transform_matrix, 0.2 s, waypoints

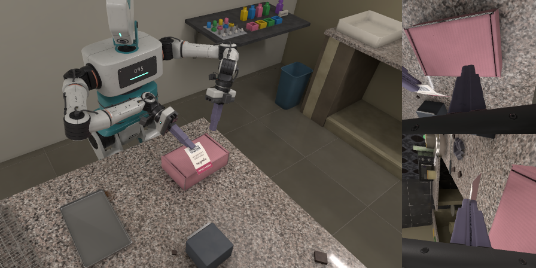R 555 -59 179, 92 11 -37, -38 1 -93, 0. L 533 88 181, 14 -35 -93, 12 93 -33, 0. Base. Camera 1174 -690 1044, -50 55 -67, 70 71 6
right matrix: 0.095 -0.376 0.922 0.555 -0.994 0.009 0.106 -0.059 -0.049 -0.927 -0.373 0.179; gripper: 0.000
left matrix: -0.983 0.124 0.137 0.533 0.069 0.934 -0.350 0.088 -0.171 -0.334 -0.927 0.181; gripper: 0.000
base: 0.000 0.000 0.000

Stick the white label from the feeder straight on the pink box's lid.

right matrix: 0.093 -0.417 0.904 0.519 -0.994 0.016 0.109 -0.023 -0.060 -0.909 -0.413 0.178
left matrix: -0.983 0.125 0.137 0.533 0.069 0.934 -0.350 0.088 -0.172 -0.335 -0.927 0.181
